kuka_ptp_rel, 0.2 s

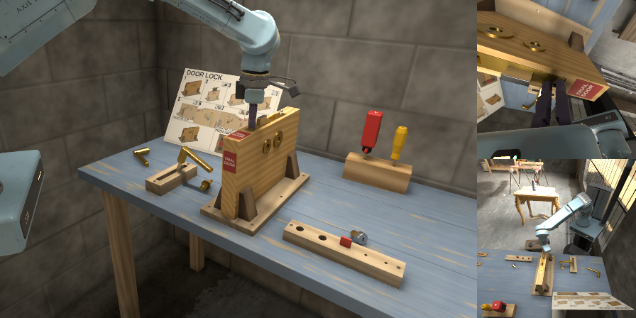R joints -16 49 -35 76 9 75 159, 672 -22 243, 0 1 -100, -38 -92 -1, 8. Torso joints 577. Base. Camera 353 -684 486, 36 83 -42, 92 -38 5

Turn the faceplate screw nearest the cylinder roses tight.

PTP_REL {A1 -0.18, A2 0.17, A3 -0.18, A4 -0.25, A5 -0.33, A6 0.12, A7 0.15}
GRIP(17.7)
